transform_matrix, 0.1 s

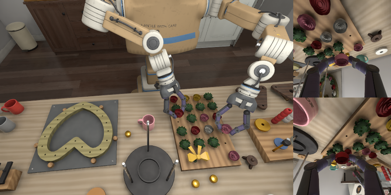R 521 0 114, 46 32 -83, -57 82 0, 30, tips 0 -24 145, 0 23 146. L 618 166 121, 46 -33 -83, 59 80 1, 30, tips 0 22 145, 0 -24 146. Base. Camera 851 -160 655, -62 5 -79, 9 100 -1
right matrix: -0.678 -0.573 0.460 0.521 -0.474 0.820 0.321 0.000 -0.561 -0.001 -0.828 0.114; gripper: 0.030; thumb: 0.000 -0.024 0.145; index: 0.000 0.023 0.146
left matrix: -0.662 0.595 0.456 0.618 0.494 0.804 -0.331 0.166 -0.564 0.006 -0.826 0.121; gripper: 0.030; thumb: 0.000 0.022 0.145; index: 0.000 -0.024 0.146
base: 0.000 0.000 0.000

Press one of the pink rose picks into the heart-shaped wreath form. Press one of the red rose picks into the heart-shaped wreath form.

right matrix: -0.679 -0.573 0.460 0.546 -0.475 0.820 0.321 -0.036 -0.560 0.000 -0.828 0.131; gripper: 0.015; thumb: 0.000 0.006 0.131; index: 0.000 -0.020 0.122
left matrix: -0.649 0.623 0.436 0.589 0.520 0.782 -0.344 0.119 -0.555 0.003 -0.832 0.132; gripper: 0.015; thumb: 0.000 -0.007 0.131; index: 0.000 0.019 0.121
